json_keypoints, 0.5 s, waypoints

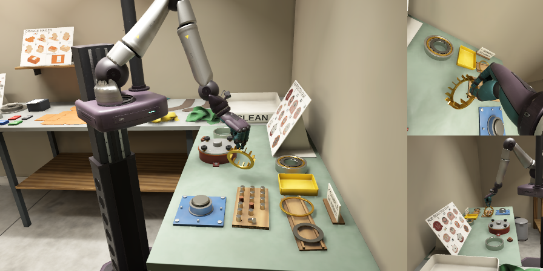R 371 325 1004, 0 0 -100, 92 38 0, 0, tips 16 40 124, 16 54 126, 6 45 63, -10 43 56, -22 42 51. Base. Camera 1113 -409 1461, -74 56 -37, 62 78 -6
{"arm": {"points": [371.3, 324.6, 1123.6, 362.0, 321.1, 1003.6, 380.5, 328.7, 1003.6], "thumb": [15.6, 40.4, 124.4], "index": [16.3, 53.7, 125.6], "middle": [6.3, 45.0, 63.0], "ring": [-10.0, 43.3, 55.8], "little": [-22.0, 41.9, 51.1]}, "base": [0.0, 0.0, 0.000]}

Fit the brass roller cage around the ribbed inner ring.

{"arm": {"points": [401.1, 186.2, 1113.6, 391.3, 184.2, 993.6, 410.9, 187.7, 993.6], "thumb": [17.0, 52.5, 120.2], "index": [18.2, 43.0, 121.5], "middle": [6.3, 45.0, 62.8], "ring": [-10.1, 43.5, 55.5], "little": [-21.2, 41.0, 51.0]}, "base": [-0.3, 0.0, 0.000]}
